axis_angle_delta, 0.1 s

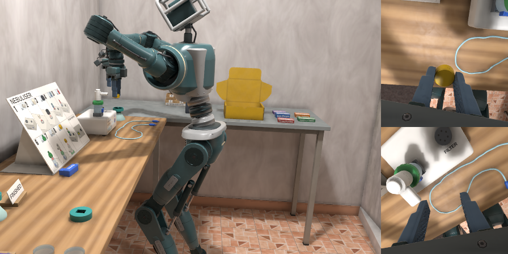R 394 37 242, 0 0 -100, -11 -99 0, 46. L 293 180 223, 1 0 -100, 13 -99 0, 27. Base. Camera -563 1671 522, 31 -92 -25, -94 -33 4

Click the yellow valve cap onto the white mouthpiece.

right position: -2.7 -4.1 -0.7; rotation: 0.01 0.01 -1.00 26.5
left position: 0.0 0.0 0.0; rotation: 0.94 -0.35 0.01 0.1; gripper: 0.0
base: 0.0 0.0 0.0
